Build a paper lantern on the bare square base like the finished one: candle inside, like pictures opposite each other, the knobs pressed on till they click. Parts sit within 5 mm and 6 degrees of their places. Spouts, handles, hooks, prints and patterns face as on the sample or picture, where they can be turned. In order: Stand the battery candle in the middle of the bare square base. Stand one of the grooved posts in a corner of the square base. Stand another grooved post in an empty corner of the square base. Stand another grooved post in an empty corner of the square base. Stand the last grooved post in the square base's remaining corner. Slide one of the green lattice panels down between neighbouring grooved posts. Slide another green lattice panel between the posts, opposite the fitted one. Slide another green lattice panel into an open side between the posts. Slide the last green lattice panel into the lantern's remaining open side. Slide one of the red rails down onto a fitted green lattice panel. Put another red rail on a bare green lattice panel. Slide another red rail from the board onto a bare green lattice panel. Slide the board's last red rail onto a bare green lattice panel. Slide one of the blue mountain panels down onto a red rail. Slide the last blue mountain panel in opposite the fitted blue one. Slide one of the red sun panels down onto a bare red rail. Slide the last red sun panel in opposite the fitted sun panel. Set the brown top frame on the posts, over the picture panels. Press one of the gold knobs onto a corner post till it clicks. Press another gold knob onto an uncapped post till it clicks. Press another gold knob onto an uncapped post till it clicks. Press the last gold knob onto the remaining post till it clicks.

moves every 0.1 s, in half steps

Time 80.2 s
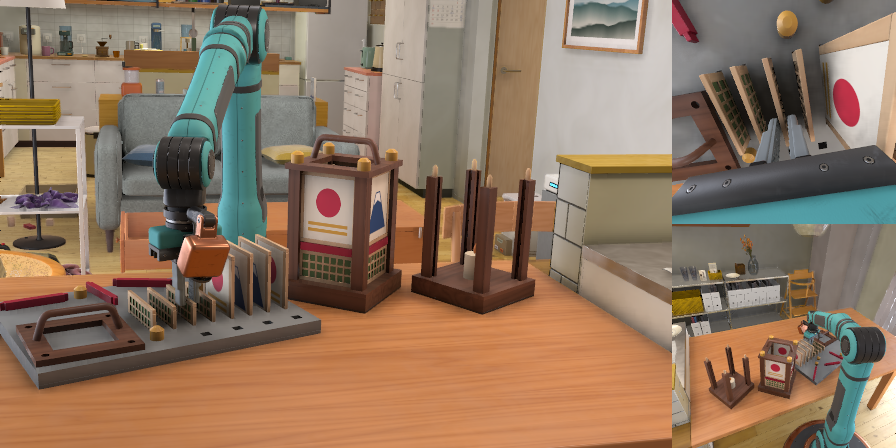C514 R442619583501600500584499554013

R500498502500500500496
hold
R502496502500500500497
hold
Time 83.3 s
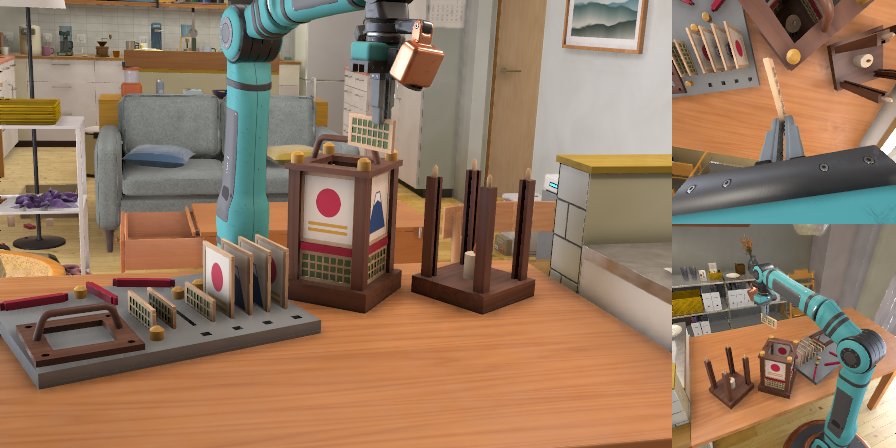C514 R523543601499600500578501562005

R624472570500494498500
R621480576
R618488581500494500500
R615496587
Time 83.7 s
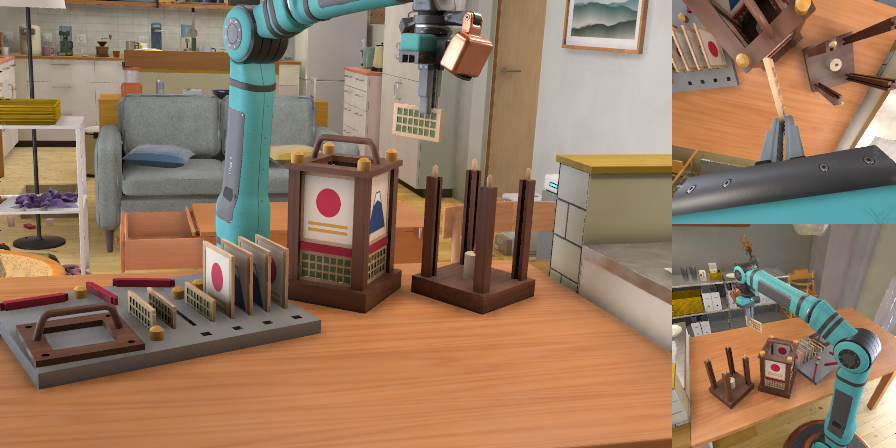C514 R544540614499600499576501564005

R612504590500494500500
R608510594
R605516597502494498500
R603518599
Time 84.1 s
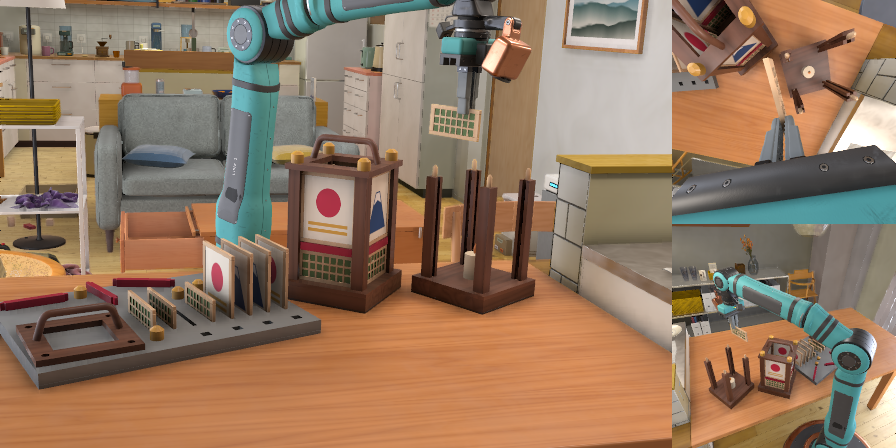C514 R562542629499600499574501567005

R603520599500496498500
R603520599500496498500
R601522598500494500500
R590530589
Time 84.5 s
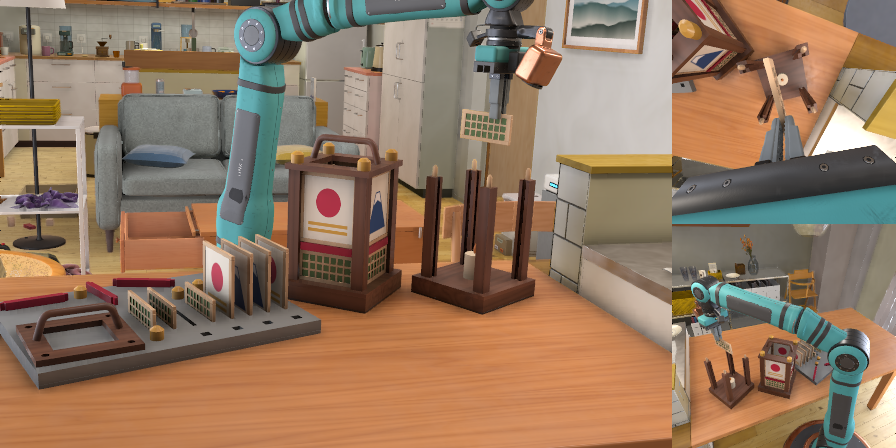C514 R580545645499600499573502569005

R575540574
R550548549502498498500
R526548529
R510536512
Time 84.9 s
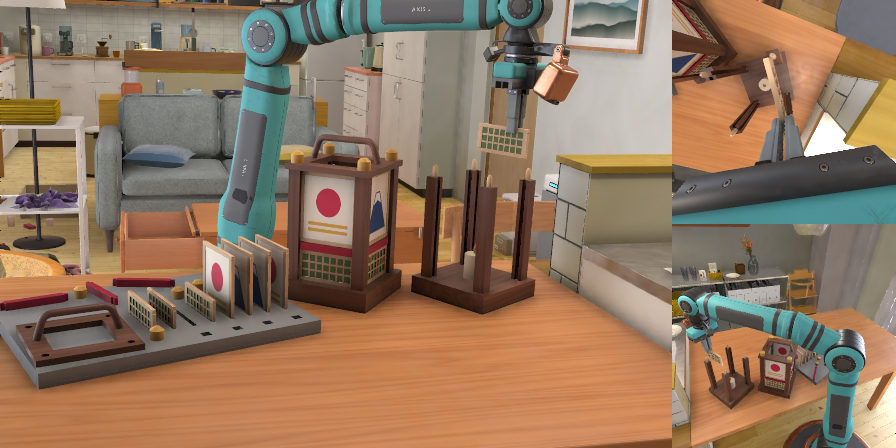C514 R588553653499600500572501570005

hold
hold
hold
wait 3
R494498499
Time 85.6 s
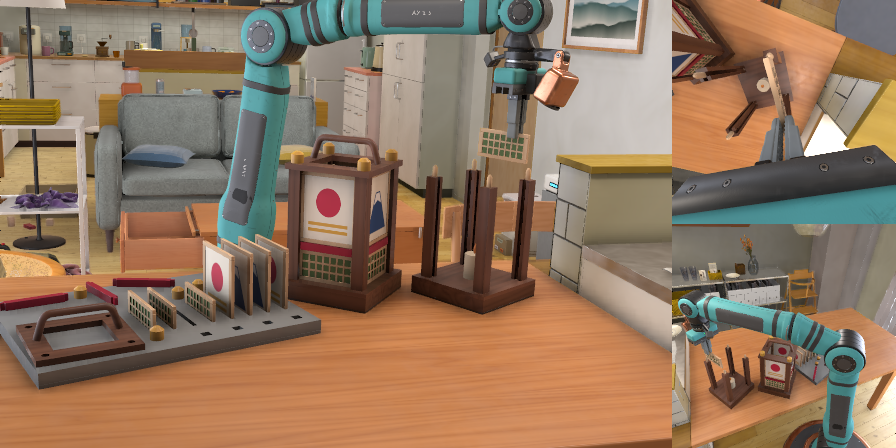C514 R589555654499600500572501570005

hold
hold
R496496501
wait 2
R496498499
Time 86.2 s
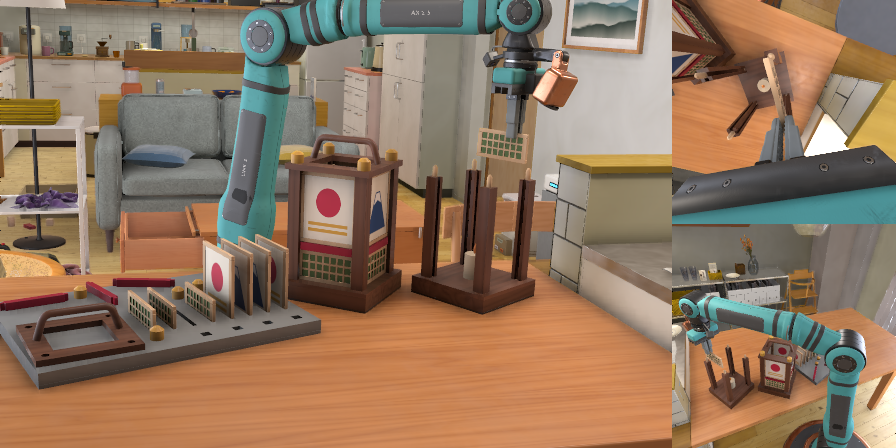C514 R588555653499600500572501570005

R496502499501498496500
R496506499
R498510502
R498510502500500498500
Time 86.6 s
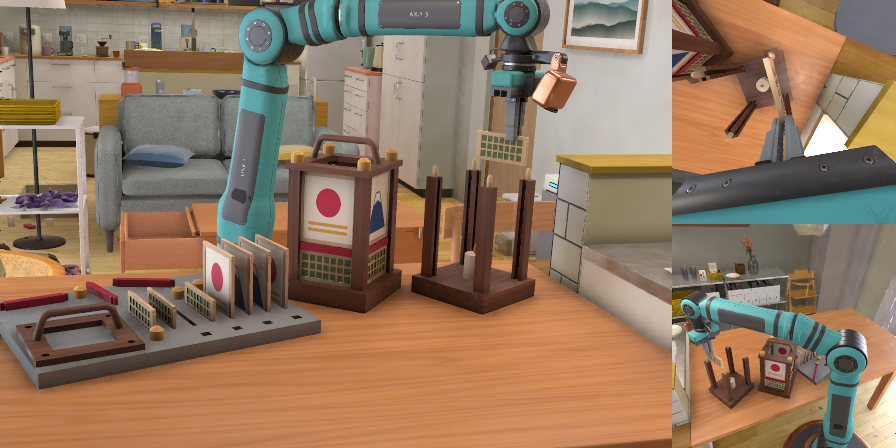C514 R588556653501600500571499570005

R498510502
R496510499
R496510499
R498510500
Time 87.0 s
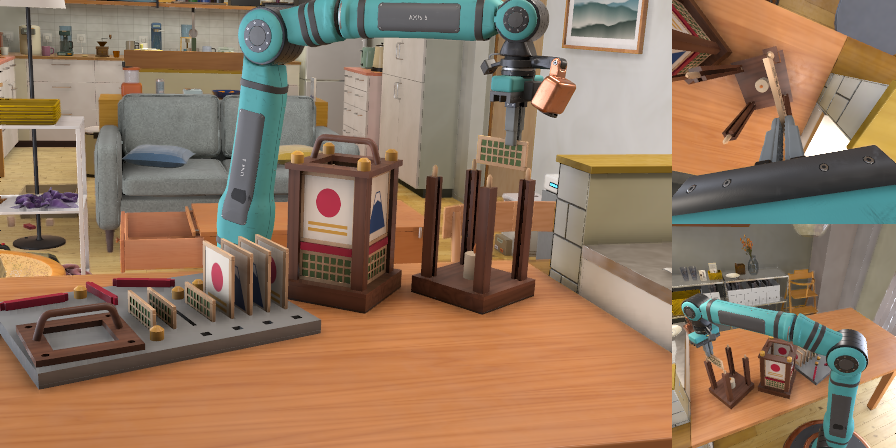C514 R588558653501600501571499570005

R498510502
R498510502
R496510501
R496510501
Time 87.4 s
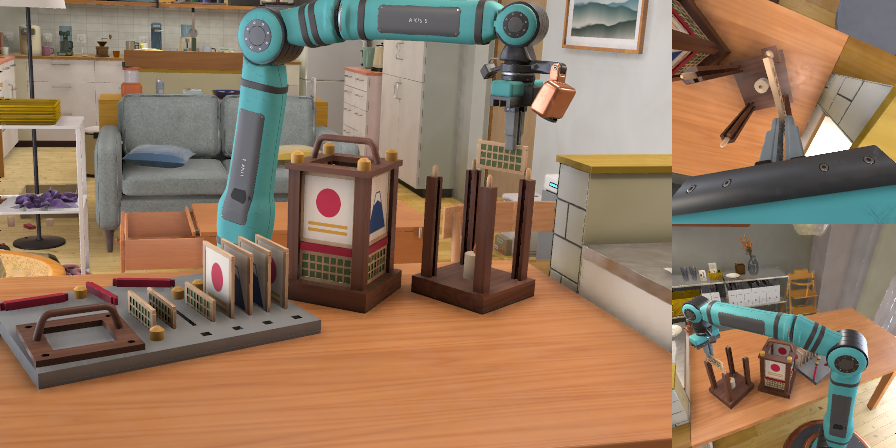C514 R588561653501600501571499570005

R498512502
R498512502
R498510502
R498508500
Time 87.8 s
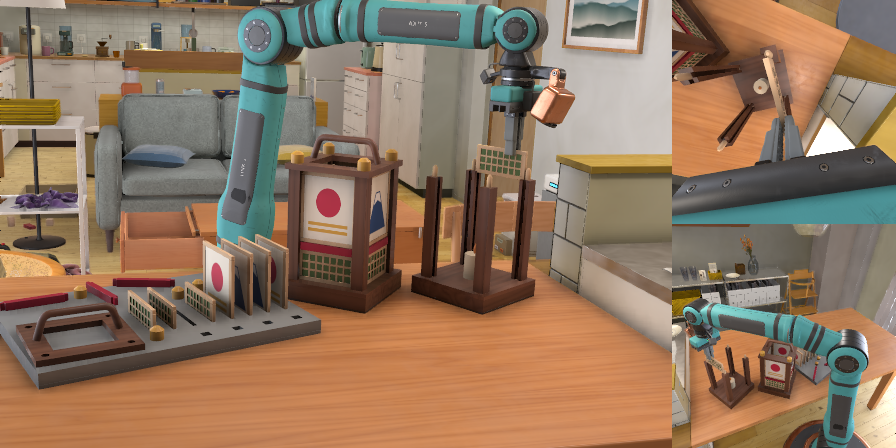C514 R588563653501600501571499570005

hold
hold
hold
R496496501
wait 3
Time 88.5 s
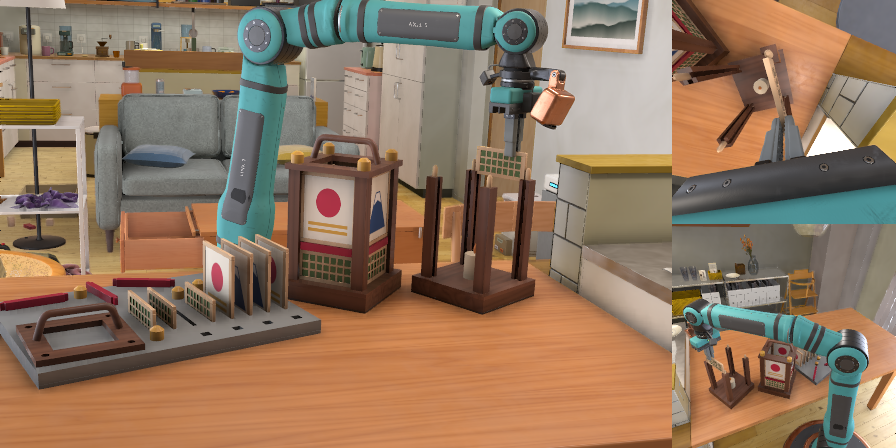C514 R588563653501600501571499570005

R498500502500500500509
R498504502
R498510502
R498512502
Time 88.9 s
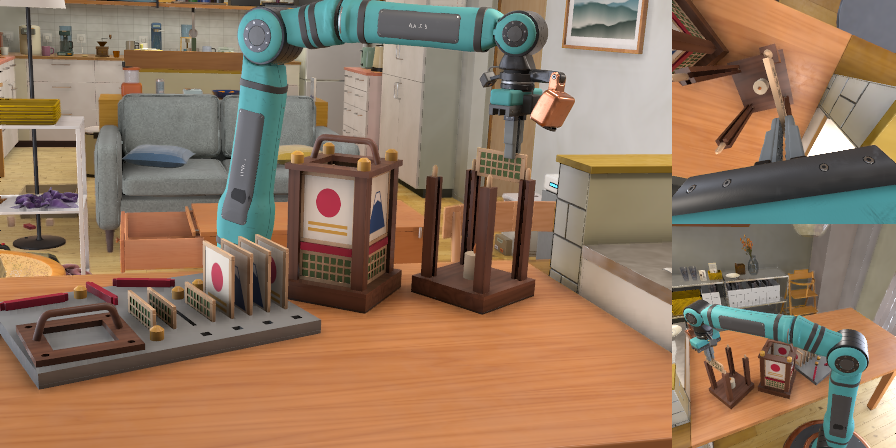C514 R588565653501600501571499570006

R498512500
R498512500
R498512500498500500500
R498512502
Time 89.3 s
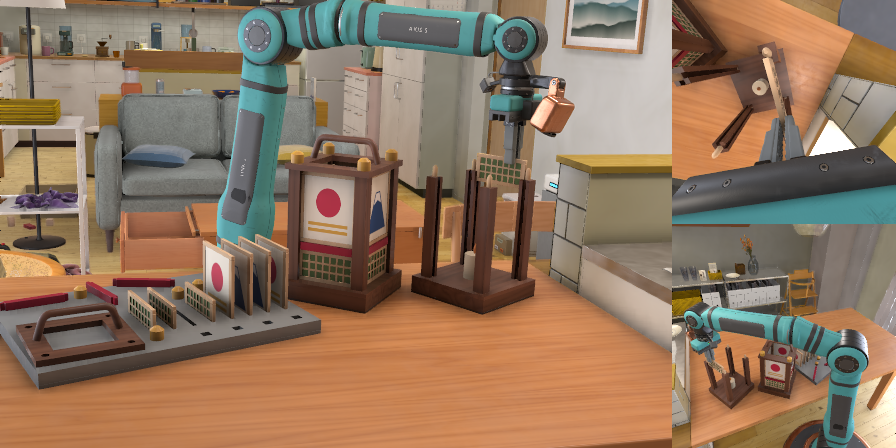C514 R588567653501600500571499570006

R498512502
R496512501
R496512501498502502500
R498512502495502503500
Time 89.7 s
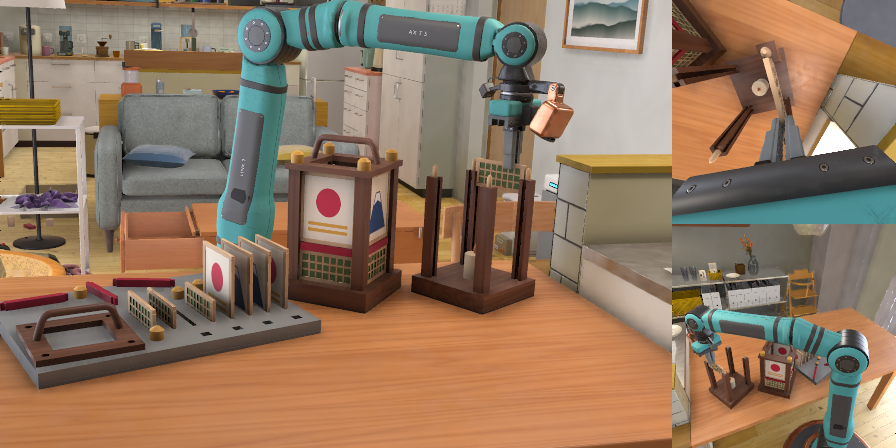C514 R588570653500600499572500570006

R498510502493500505500
R498510500493500507500
R498510500493500507500
R498512500495500507500
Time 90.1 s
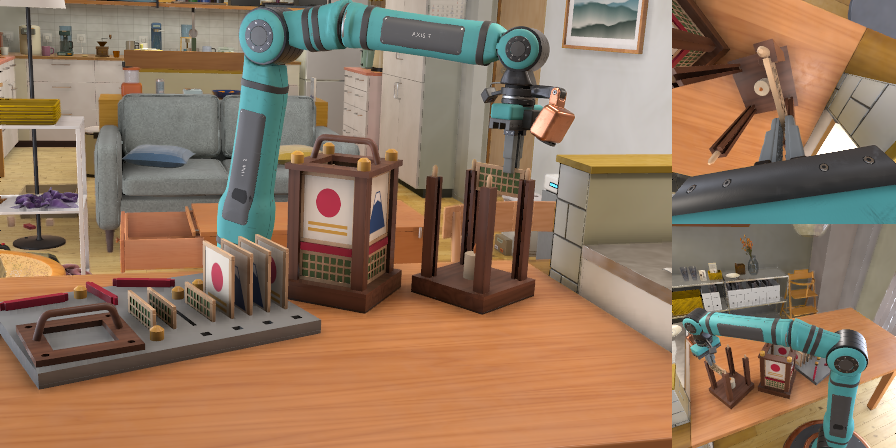C514 R588572653496600495572506570006

R498512500495500507500
R496512499495500505500
R496512501493500507500
R496512501493500507500
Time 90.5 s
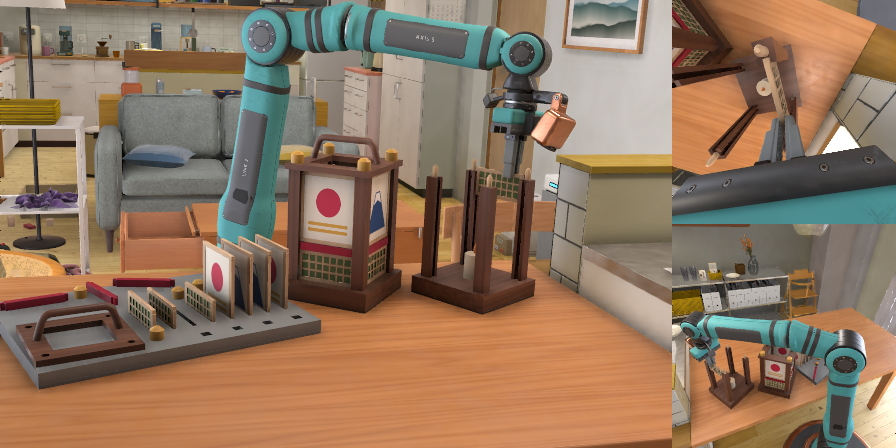C514 R588574653493599492571511569006

R498512502493500507500
R498512500493500507500
R498512500493500507500
R496512501493500507500
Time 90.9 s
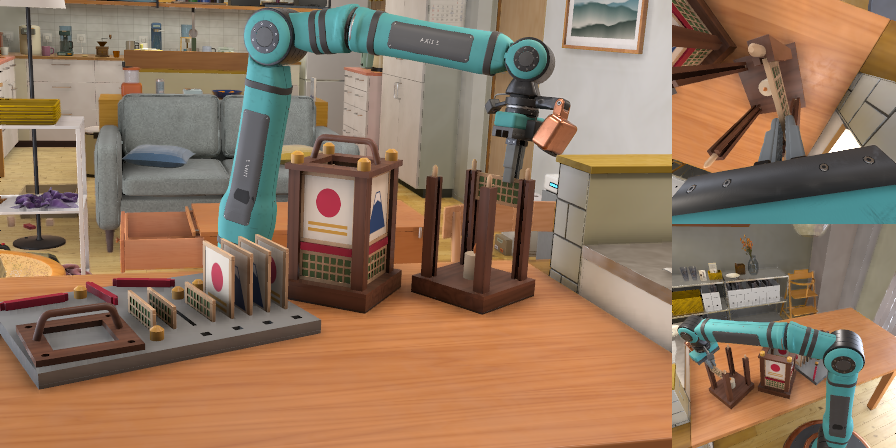C514 R588577653489599488571516569007

R496512501493500507509
R496512501493500507500
R498512500493500507500
R498510500493500507500
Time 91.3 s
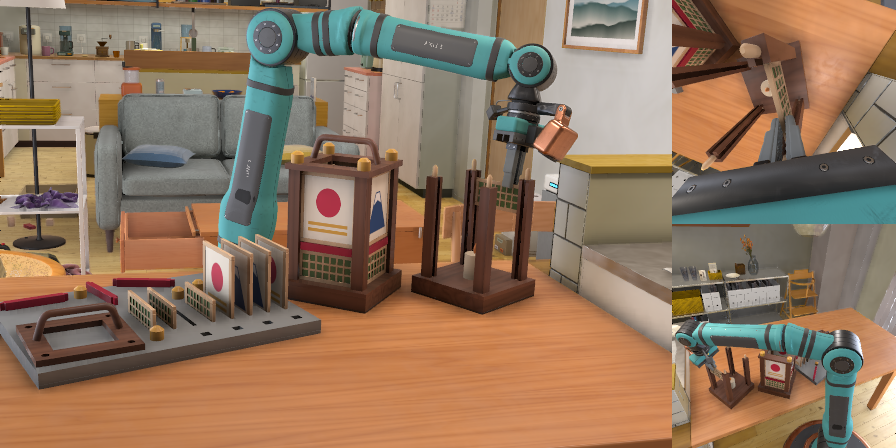C514 R588579653485598484570522568007

R498510500493500507500
R498510502493500507500
R496512501493500507500
R496512501493500507500
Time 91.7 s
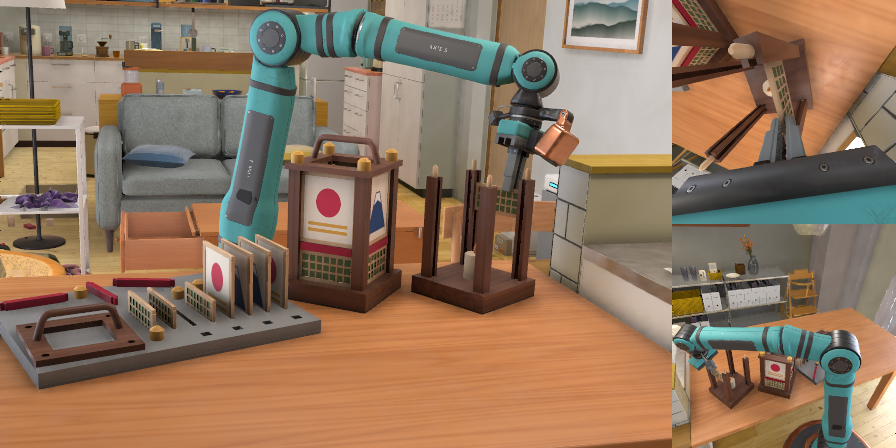C514 R588582653481596480569528567007

R496512499493500507500
R498512500493500507500
R498512500493500507500
R498512502493500507500
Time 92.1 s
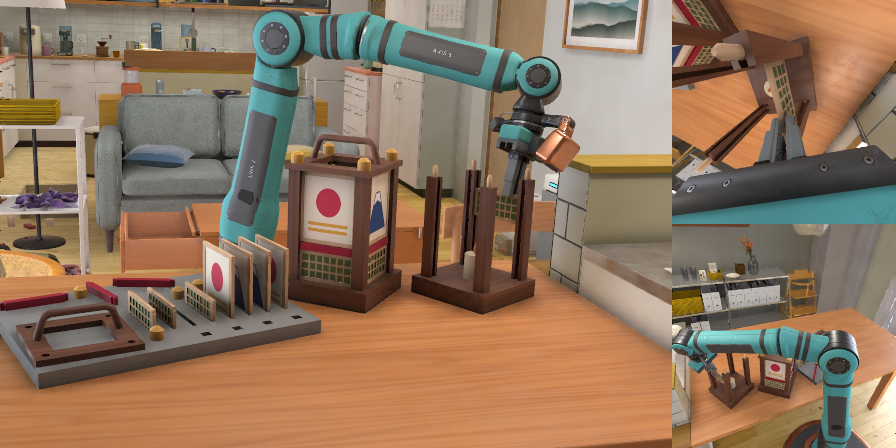C514 R588584653477594476568533566007

R498510502493500507500
R498510502
R496510499
R496512499
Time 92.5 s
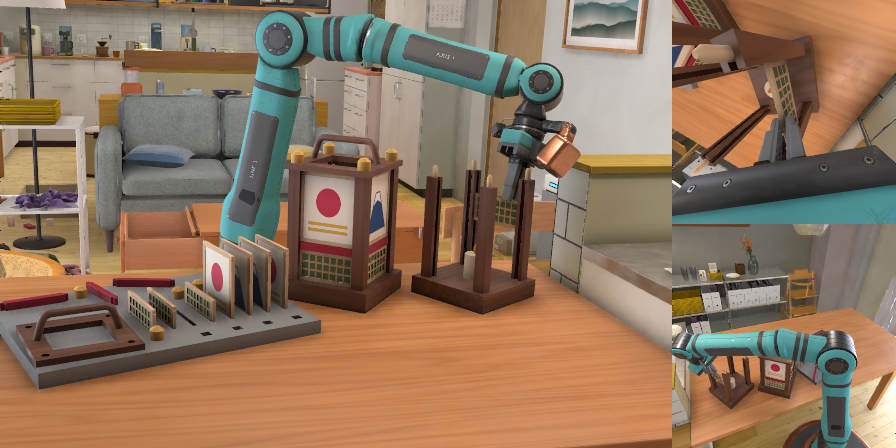C514 R588586653474593474567536565007

R496512499
R498512502
R498512502500500502500
R498512502
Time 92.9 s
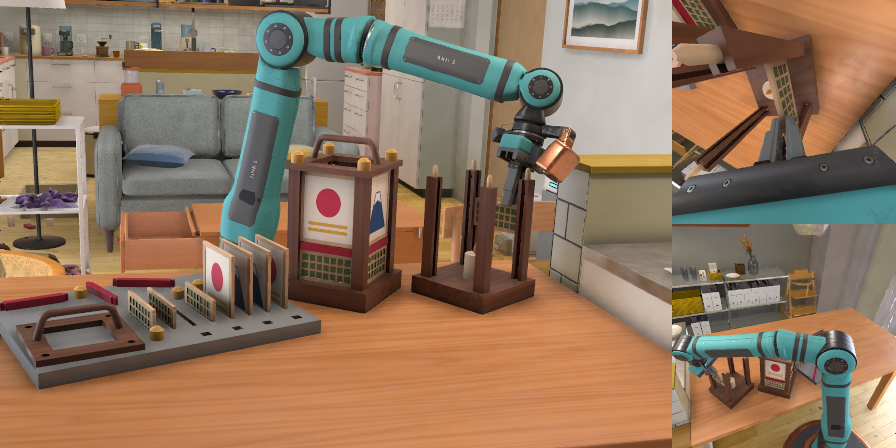C514 R588589653474593474567537565007

R498512502
R498512500
R498512500498500500500
R498512500
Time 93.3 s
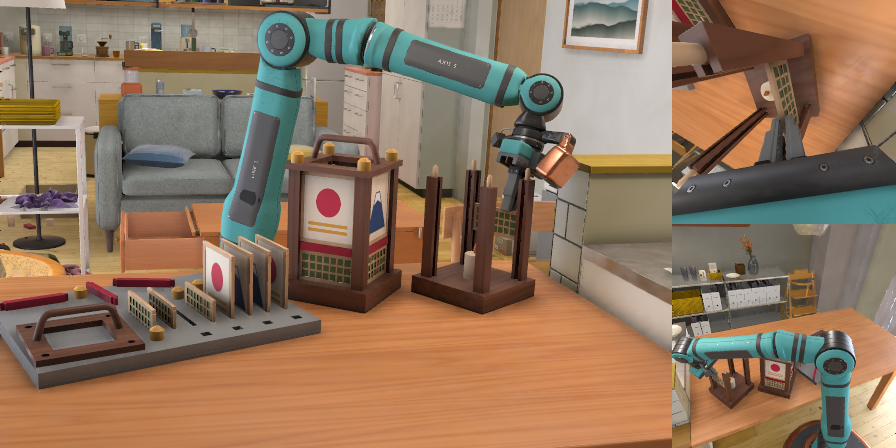C514 R588591653474593474566537565007

R498512502
R496512501
R496512501
R496512501
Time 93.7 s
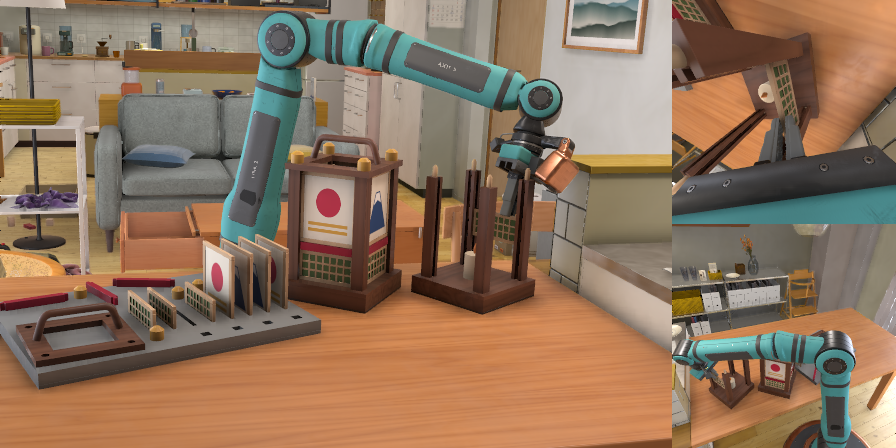C514 R588594653474593473567538565007

R498512500
R498512500
R498512500
R498512502
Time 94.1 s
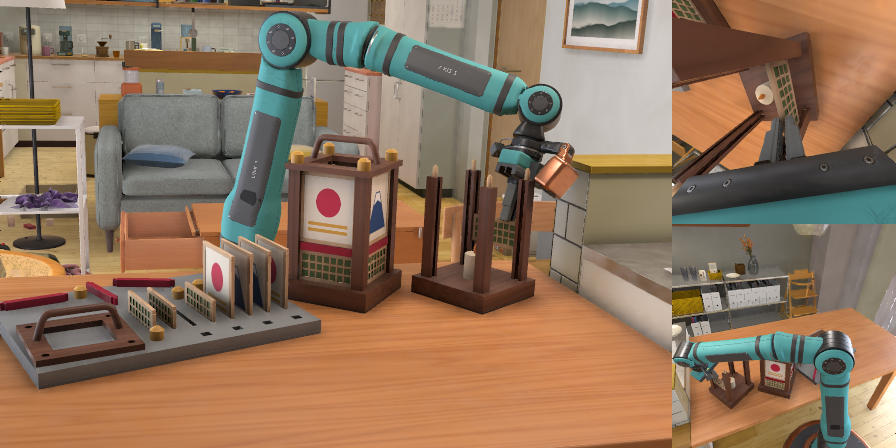C514 R588596653474593473566538565006

R498512502
R498512502
R498512500
R498512500
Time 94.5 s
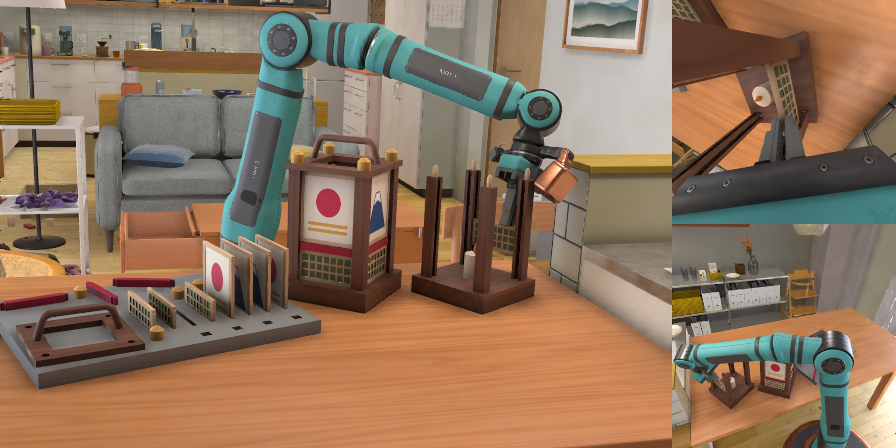C514 R588599653474593473566538565006

R498512502500500500509
R498512502
R498512502
R498512500
